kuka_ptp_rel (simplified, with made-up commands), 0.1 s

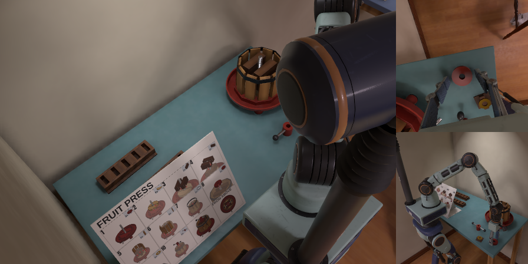R joints 50 55 -17 100 28 29 1, 258 -443 810, 0 -1 -100, -100 -7 0, 74. Torso joints 424. Base. Camera -132 437 1919, 47 -33 -82, -66 -75 -7

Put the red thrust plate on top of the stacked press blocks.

PTP_REL {A1 -0.01, A2 0.17, A3 0.02, A4 -0.15, A5 0.04, A6 -0.03, A7 0.02}
